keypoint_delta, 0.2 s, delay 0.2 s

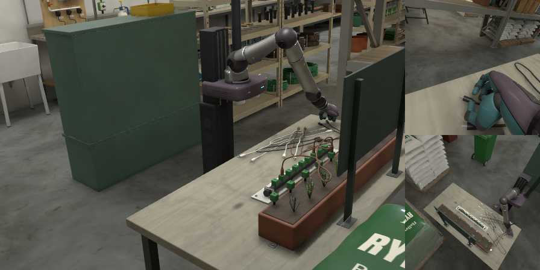R 631 824 2143, -2 90 43, 100 0 3, 6, tips 18 32 106, 18 63 108, 6 43 74, -10 40 66, -21 39 60. Base. Camera 845, -2 38 93, 100 6 0

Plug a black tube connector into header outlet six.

R503523507504500500495500500t500500500i500500500m500500500r500500500l500500500 B500500500
